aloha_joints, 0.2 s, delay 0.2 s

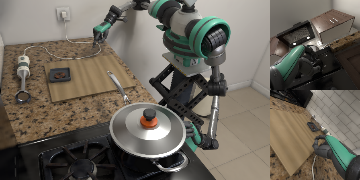R joints 61 88 -53 134 -111 46 -151, 458 -230 1001, 19 9 -98, 89 40 21, 0, tips 33 78 95, 29 109 122, 5 40 64, -10 37 59, -22 37 54. L joints -17 4 43 85 152 -80 -120, 333 412 851, 95 -30 -4, -5 -3 -100, 30, tips 16 -24 124, 24 -69 125, 6 -69 125, -10 -41 64, -22 -39 58. Torso joints 248. Base. Camera 800 932 1521, -38 -73 -57, -91 42 7
[-0.298, 0.061, 0.744, 1.484, 2.654, -1.395, -2.092, 0.31, 0.016, -0.024, 0.124, 0.024, -0.069, 0.125, 0.006, -0.069, 0.125, -0.010, -0.041, 0.064, -0.022, -0.039, 0.058, 1.071, 1.544, -0.933, 2.331, -1.944, 0.806, -2.637, 0.00, 0.033, 0.078, 0.095, 0.029, 0.109, 0.122, 0.005, 0.040, 0.064, -0.010, 0.037, 0.059, -0.022, 0.037, 0.054, 0.248, 0.000, 0.000, 0.000]

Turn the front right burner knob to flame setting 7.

[-0.349, 0.068, 0.766, 1.495, 2.683, -1.428, -2.092, 0.34, 0.015, -0.024, 0.124, 0.024, -0.071, 0.125, 0.006, -0.071, 0.125, -0.010, -0.040, 0.066, -0.021, -0.039, 0.059, 1.070, 1.543, -0.934, 2.330, -1.946, 0.805, -2.636, 0.00, 0.033, 0.079, 0.094, 0.029, 0.110, 0.121, 0.005, 0.040, 0.064, -0.010, 0.037, 0.059, -0.022, 0.037, 0.055, 0.249, 0.000, 0.000, 0.000]
